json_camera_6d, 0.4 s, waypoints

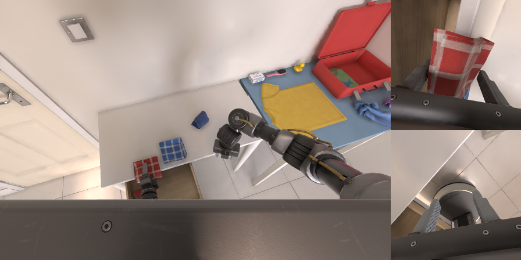R 144 130 841, 6 52 85, 97 18 -18, 60. L -248 216 886, -27 -54 80, -13 -80 -58, 83. Base. Head 0 60. Camera 1625, 0 -50 -87
{"right": {"position": [0.144, 0.130, 0.841], "rotation": [0.248, -0.837, 0.488, 0.967, 0.181, -0.180], "gripper": 0.060}, "left": {"position": [-0.248, 0.216, 0.886], "rotation": [-0.955, 0.259, -0.145, -0.129, -0.801, -0.584], "gripper": 0.083}, "base": [0.000, 0.000, 0.000], "head": [0.000, 1.046]}

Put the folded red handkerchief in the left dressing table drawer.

{"right": {"position": [0.144, 0.130, 0.841], "rotation": [0.248, -0.837, 0.489, 0.967, 0.181, -0.180], "gripper": 0.060}, "left": {"position": [-0.245, 0.219, 0.876], "rotation": [-0.955, 0.255, -0.152, -0.121, -0.802, -0.585], "gripper": 0.069}, "base": [0.000, 0.000, 0.000], "head": [0.000, 1.046]}
